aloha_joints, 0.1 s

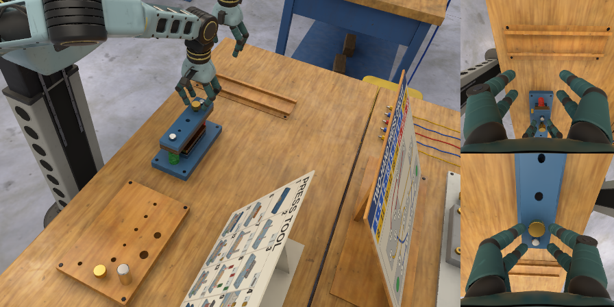R joints 115 -1 -118 88 -62 65 72, 416 65 137, 0 0 -100, -100 -8 0, 33, tips 19 -25 131, 19 25 131, -19 24 131, -19 -24 131. L joints 112 70 -106 123 -82 90 52, 398 263 191, 0 0 -100, 100 1 0, 66, tips 19 41 131, 19 -41 131, -19 -41 131, -19 41 131. Torso joints 744. Camera 791 -629 803, -24 62 -74, 90 43 7
[1.948, 1.217, -1.846, 2.144, -1.424, 1.568, 0.916, 0.59, 0.019, 0.041, 0.131, 0.019, -0.041, 0.131, -0.019, -0.041, 0.131, -0.019, 0.041, 0.131, 2.002, -0.022, -2.061, 1.536, -1.077, 1.133, 1.257, 0.30, 0.019, -0.025, 0.131, 0.019, 0.025, 0.131, -0.019, 0.024, 0.131, -0.019, -0.024, 0.131, 0.744]

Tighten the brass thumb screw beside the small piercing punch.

[1.948, 1.217, -1.846, 2.144, -1.424, 1.568, 0.916, 0.60, 0.019, 0.042, 0.131, 0.019, -0.041, 0.131, -0.019, -0.041, 0.131, -0.019, 0.041, 0.131, 1.954, 0.030, -1.997, 1.598, -1.168, 1.176, 0.650, 0.30, 0.019, -0.025, 0.131, 0.019, 0.025, 0.131, -0.019, 0.024, 0.131, -0.019, -0.024, 0.131, 0.744]
